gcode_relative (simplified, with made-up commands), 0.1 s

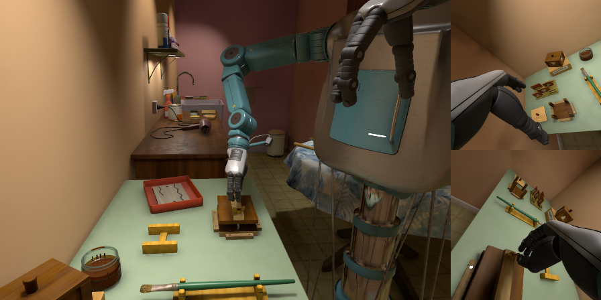R 370 -194 919, 0 0 -100, 71 70 0, 5, tips 16 39 122, 23 58 124, 6 59 124. L 444 247 1254, 0 0 -100, -100 0 0, 96, tips 15 12 123, 21 -106 124, 4 -106 125. Base. Camera 766 469 1279, -46 -85 -28, -88 47 1

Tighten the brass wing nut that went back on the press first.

T1 G91 G1 X0.6 Y0.5 Z-1.9 A-0.1 B0.0 C0.9 S19.5
